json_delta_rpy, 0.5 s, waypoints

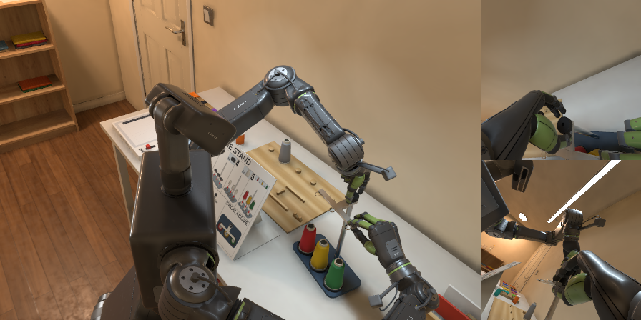R 463 17 257, -32 88 -34, -11 32 94, 2, tips 15 36 125, 24 54 126, 7 53 125, -10 43 56, -22 42 51. L 484 106 282, 0 -1 -100, -68 -74 1, 37, tips 15 -21 125, 24 -73 125, 7 -73 125, -10 -40 66, -21 -39 59. Base. Camera 81 -655 1008, 9 78 -61, 99 -10 2

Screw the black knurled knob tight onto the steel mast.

{"right": {"position": {"x": -0.3, "y": -0.7, "z": 0.2}, "rotation": {"roll": 0.0, "pitch": -0.2, "yaw": 0.0}, "grip": 0.00, "thumb": {"thumb_x": 0.0, "thumb_y": 11.9, "thumb_z": -4.0}, "index": {"index_x": -2.4, "index_y": -10.2, "index_z": -4.0}, "middle": {"middle_x": 0.3, "middle_y": -0.3, "middle_z": -0.1}, "ring": {"ring_x": -0.5, "ring_y": -0.2, "ring_z": -0.3}, "little": {"little_x": 0.4, "little_y": 0.0, "little_z": 0.1}}, "left": {"position": {"x": -2.4, "y": -1.0, "z": 1.1}, "rotation": {"roll": 0.9, "pitch": 0.3, "yaw": 55.5}, "grip": 0.29, "thumb": {"thumb_x": 0.0, "thumb_y": -5.0, "thumb_z": 0.0}, "index": {"index_x": 0.0, "index_y": 5.0, "index_z": 0.0}, "middle": {"middle_x": 0.0, "middle_y": 4.0, "middle_z": 0.0}, "ring": {"ring_x": 0.0, "ring_y": -0.5, "ring_z": 0.0}, "little": {"little_x": -0.6, "little_y": 0.0, "little_z": 0.1}}, "base": {"forward": -0.1, "left": -0.2, "turn_left": 0.0}}
